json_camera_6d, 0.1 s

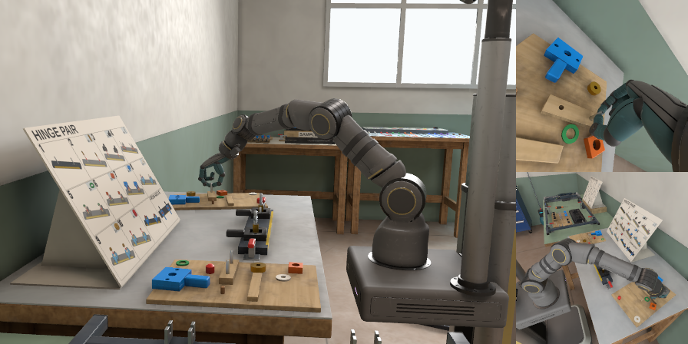R -146 48 1463, -1 99 16, -97 -5 23, 0, tips 15 29 90, 16 43 92, 5 37 57. Base. Camera 327, 2 -99 -17
{"arm": {"position": [-0.146, 0.048, 1.463], "rotation": [-0.238, 0.154, -0.959, -0.971, -0.051, 0.233], "gripper": 0.000, "thumb": [0.015, 0.029, 0.090], "index": [0.016, 0.043, 0.092], "middle": [0.005, 0.037, 0.057]}, "base": [0.000, 0.000, 0.000]}

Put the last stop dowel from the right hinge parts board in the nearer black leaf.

{"arm": {"position": [-0.145, 0.034, 1.460], "rotation": [-0.238, 0.154, -0.959, -0.971, -0.060, 0.232], "gripper": 0.001, "thumb": [0.015, 0.033, 0.089], "index": [0.017, 0.039, 0.089], "middle": [0.005, 0.037, 0.055]}, "base": [0.000, 0.000, 0.000]}
